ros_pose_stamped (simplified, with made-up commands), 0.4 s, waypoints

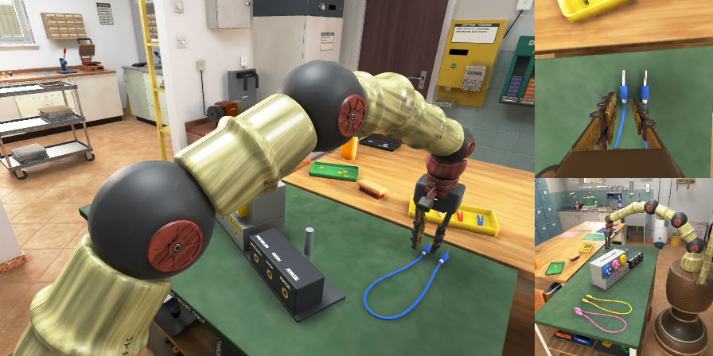R 808 -157 46, 14 0 -99, -2 -100 0, 28. Base. Camera 56 -280 531, 68 60 -43, 67 -75 1
pose: {position: {x: 0.8083, y: -0.1568, z: 0.0465}, orientation: {x: 0.998, y: -0.008, z: 0.069, w: 0.000}}
gripper: {position: 0.0277}
base: {forward: 0.0000, left: 0.0000, turn_left: 0.000}

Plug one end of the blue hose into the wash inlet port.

pose: {position: {x: 0.8056, y: -0.1577, z: 0.0186}, orientation: {x: 0.998, y: -0.013, z: 0.069, w: 0.000}}
base: {forward: 0.0000, left: -0.0001, turn_left: 0.000}
